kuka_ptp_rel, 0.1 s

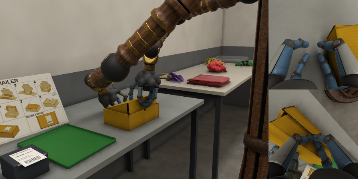R joints 21 82 -121 118 58 -70 20, 498 2 894, 15 -1 -99, 5 100 0, 6, tips 0 -13 179, 11 0 179, 0 13 179, -94 1 178. L joints 24 46 -77 59 92 -59 58, 732 -69 824, -4 -73 -68, -73 -44 52, 44, tips 0 32 179, 32 0 179, 0 -32 179, -32 0 179. Torso joints 457. Base. Camera -190 1010 1255, 58 -78 -23, -80 -60 -2

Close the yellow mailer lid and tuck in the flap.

R: PTP_REL {A1 0.53, A2 -0.01, A3 1.21, A4 -1.98, A5 5.99, A6 0.73, A7 -4.87}
R: GRIP(3.8)
L: PTP_REL {A1 0.03, A2 0.00, A3 -0.02, A4 0.05, A5 -0.02, A6 0.00, A7 0.03}
L: GRIP(44.1)
